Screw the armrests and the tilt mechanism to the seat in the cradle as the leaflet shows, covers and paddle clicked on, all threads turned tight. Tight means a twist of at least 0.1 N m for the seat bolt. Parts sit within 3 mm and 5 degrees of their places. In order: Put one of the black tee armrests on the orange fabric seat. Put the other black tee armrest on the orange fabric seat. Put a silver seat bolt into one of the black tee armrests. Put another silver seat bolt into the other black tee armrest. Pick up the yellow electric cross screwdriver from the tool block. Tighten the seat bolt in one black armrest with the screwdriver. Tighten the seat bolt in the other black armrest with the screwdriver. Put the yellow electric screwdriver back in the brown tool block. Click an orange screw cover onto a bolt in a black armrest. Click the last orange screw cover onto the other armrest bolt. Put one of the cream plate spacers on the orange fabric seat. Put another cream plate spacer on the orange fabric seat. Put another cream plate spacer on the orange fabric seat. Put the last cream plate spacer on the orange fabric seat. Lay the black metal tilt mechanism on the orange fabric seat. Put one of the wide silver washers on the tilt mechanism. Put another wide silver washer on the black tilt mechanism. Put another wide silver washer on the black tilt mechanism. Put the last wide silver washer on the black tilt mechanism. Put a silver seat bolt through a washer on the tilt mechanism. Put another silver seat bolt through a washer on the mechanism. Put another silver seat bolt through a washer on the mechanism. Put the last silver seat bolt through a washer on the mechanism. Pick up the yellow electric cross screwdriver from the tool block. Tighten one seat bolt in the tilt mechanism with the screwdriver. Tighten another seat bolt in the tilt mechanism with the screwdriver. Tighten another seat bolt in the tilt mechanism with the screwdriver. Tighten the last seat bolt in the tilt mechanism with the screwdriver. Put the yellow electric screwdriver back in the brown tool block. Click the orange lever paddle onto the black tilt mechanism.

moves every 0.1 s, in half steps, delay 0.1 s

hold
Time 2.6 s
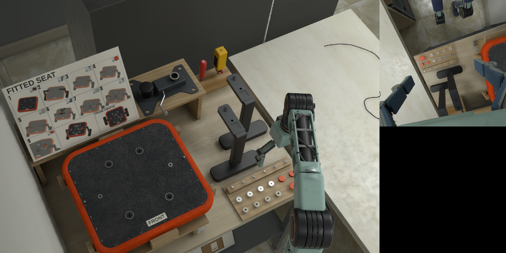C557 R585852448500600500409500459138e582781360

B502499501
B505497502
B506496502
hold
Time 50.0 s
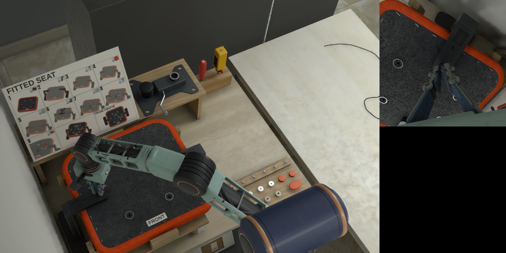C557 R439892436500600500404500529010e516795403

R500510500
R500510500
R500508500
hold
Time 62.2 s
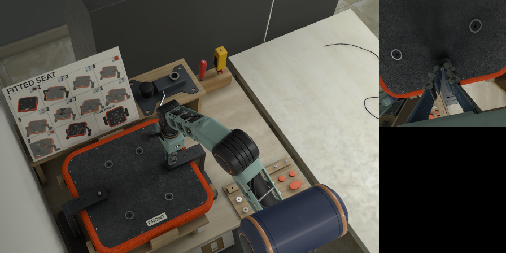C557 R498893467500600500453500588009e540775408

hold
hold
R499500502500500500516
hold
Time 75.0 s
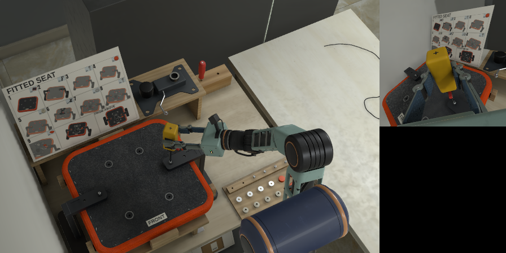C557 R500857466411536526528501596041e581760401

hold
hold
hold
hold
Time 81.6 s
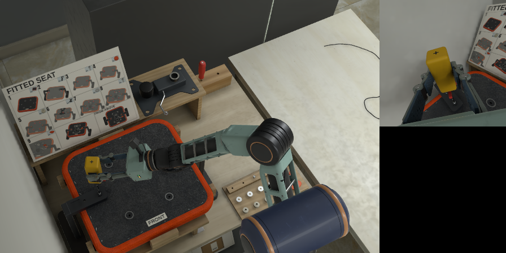C557 R441857436407536501501501600041e560768411

R500520500
R498522499
R498522499500500496500
hold
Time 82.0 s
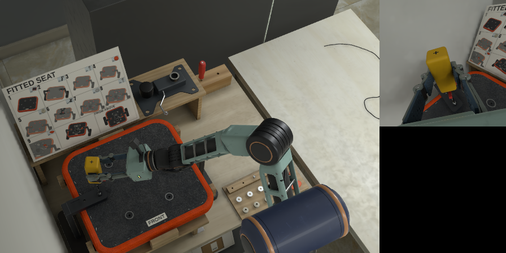C557 R441857435407536501501501600041e560768411

R499522502
hold
hold
hold
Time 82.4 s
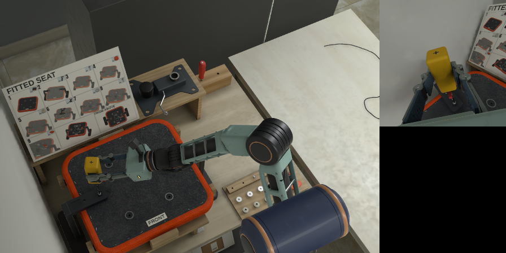C557 R441857435407536500501501600041e560768411

R500522500
hold
R499522502
R499522502
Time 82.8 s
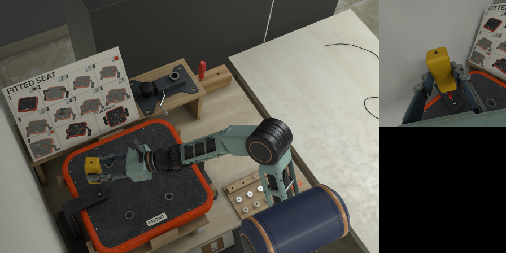C557 R441858435407536501501501600041e560768412

hold
R502522501
hold
R499522502
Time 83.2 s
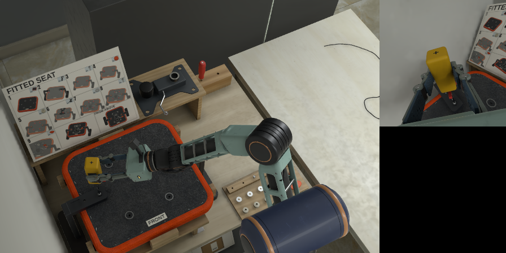C557 R441858435406535500501501600041e560768412

R499522502
hold
R500524500
hold
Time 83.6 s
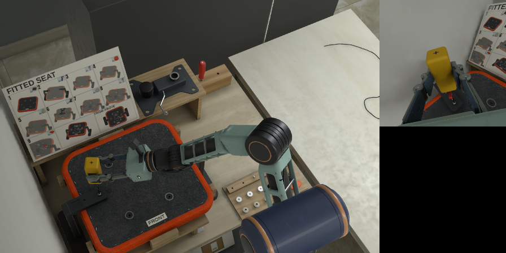C557 R441858435407536500501501600041e559768412

hold
hold
R501522503
hold
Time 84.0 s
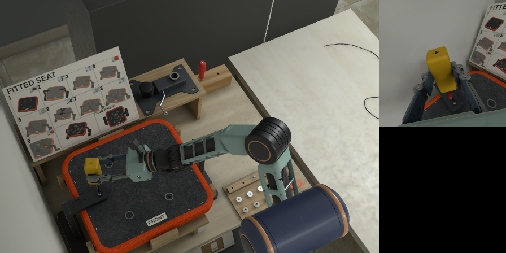C557 R441858435406535499499500600041e559769412

hold
hold
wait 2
R501520503498500495500
R501518503498494495500
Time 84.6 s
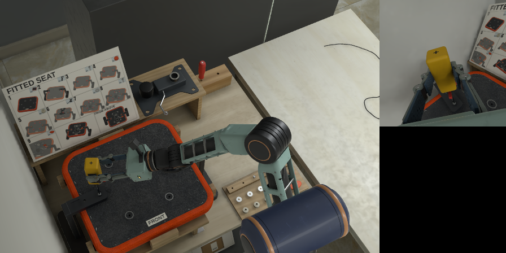C557 R441858435406535499499501600041e559769413

R502508501
R504498502
R505488503
R508476506
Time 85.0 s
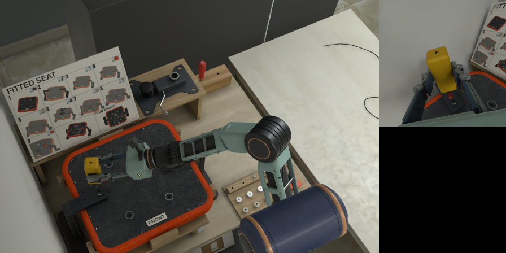C557 R440858436407536496496501600041e560769414

R517462521501504498500
R526460539500508500500
R541464563499512502500
R555468581501514503500
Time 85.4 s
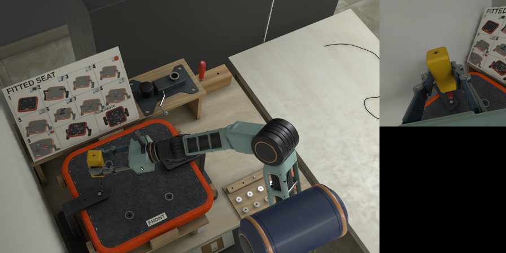C557 R444852440407538499500501600041e564766410

R562474589501516503500
R559478590500516500500
R559482592500516500500
R560484592500516500500
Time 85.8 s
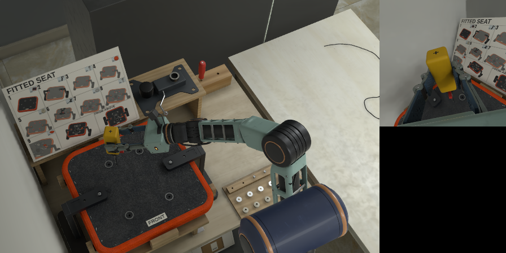C557 R456846459408537510511501599041e570764408

R561488591500516500500
R561488591502516501500
R563490592502516501500
R562492589500516500500
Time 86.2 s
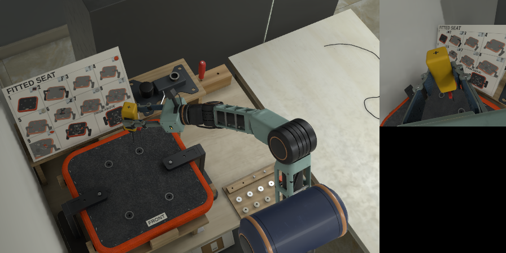C557 R469843480409537521523501597041e574764410

R561494591500518500500
R561496591500518500500
R561498591500516500500
R564500594502516501500
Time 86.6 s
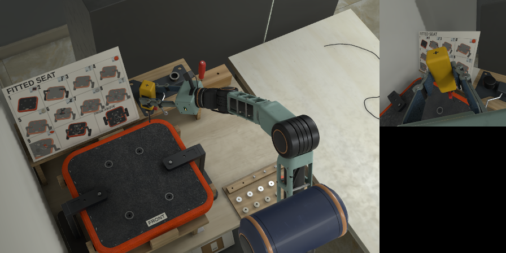C557 R482842500413537532535502594041e576766414

R562500593502516501500
R561502591500518500500
R562504589500518500500
R563506592502518501500
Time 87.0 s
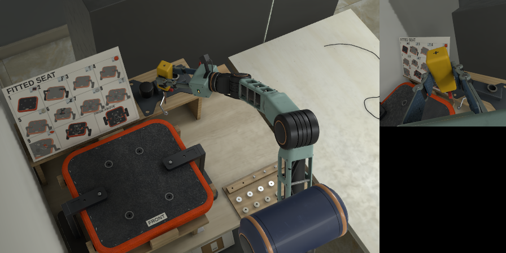C557 R495843521417537542545502589041e579770422

R563508592502516501500
R562510589500516500500
R560512588502518501500
R560514588502518501500
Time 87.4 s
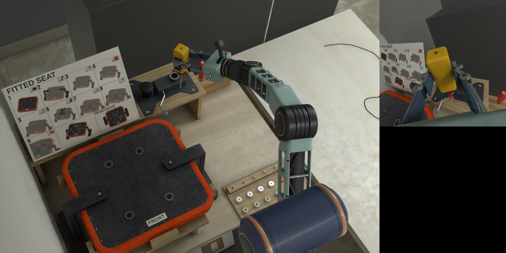C557 R509845541423537551556502583041e581776431

R562520589500518500500
R560522588500516500500
R558526587502516501500
R558530587502518501500
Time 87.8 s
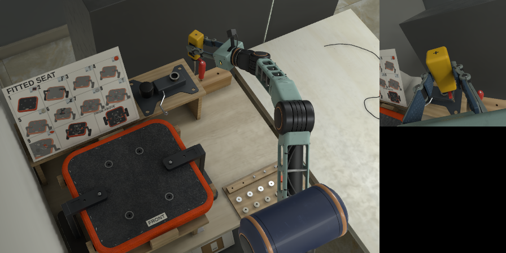C557 R522849561430538560566502575041e582785441

R558536585502518501500
R557542582502518501500
R554550578502518501500
R551556575502516501500
